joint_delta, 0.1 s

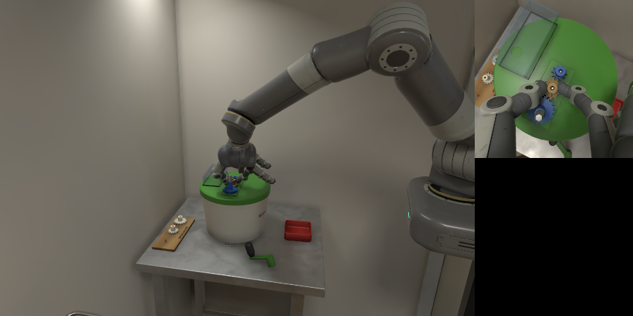R joints -55 46 -56 102 -2 42 139, 670 3 204, 28 -47 -84, -81 -58 5, 14, tips 0 -22 176, 30 120 161, 0 15 179, -30 119 162. Torso joints 743. Camera 269 914 612, 37 -87 -32, -92 -39 0

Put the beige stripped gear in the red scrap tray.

R500500500500500500500486t500502500i500504496m500494498r500504496
